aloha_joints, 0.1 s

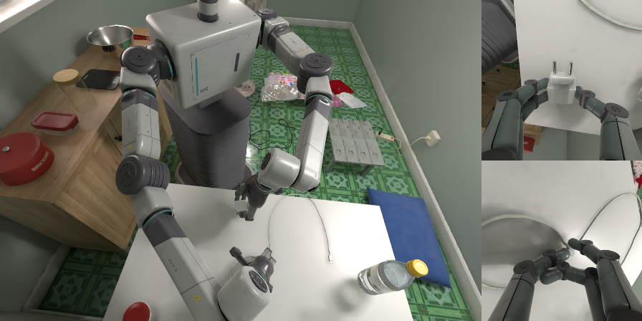R joints 75 31 -47 41 -99 99 87, 695 -275 16, -15 45 -88, -8 88 46, 0, tips 0 3 136, 12 18 148, -12 -18 107. L joints 100 -9 -100 48 -64 76 21, 532 -221 52, -21 -26 -94, 84 -53 -4, 33, tips 0 25 145, 12 -25 146, -12 -25 146. Torso joints 204. Camera 747 -425 697, -45 39 -80, 63 78 3
[1.741, -0.165, -1.754, 0.839, -1.120, 1.327, 0.373, 0.26, 0.000, 0.025, 0.145, 0.012, -0.025, 0.146, -0.012, -0.025, 0.146, 1.315, 0.549, -0.817, 0.714, -1.719, 1.734, 1.514, 0.00, 0.000, 0.003, 0.136, 0.012, 0.018, 0.148, -0.012, -0.018, 0.107, 0.204]

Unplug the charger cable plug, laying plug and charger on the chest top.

[1.741, -0.165, -1.753, 0.839, -1.120, 1.327, 0.374, 0.14, 0.000, -0.002, 0.134, 0.012, -0.001, 0.138, -0.012, -0.003, 0.138, 1.309, 0.542, -0.820, 0.699, -1.724, 1.717, 1.501, 0.00, 0.000, 0.016, 0.128, 0.012, -0.006, 0.137, -0.012, -0.021, 0.106, 0.204]
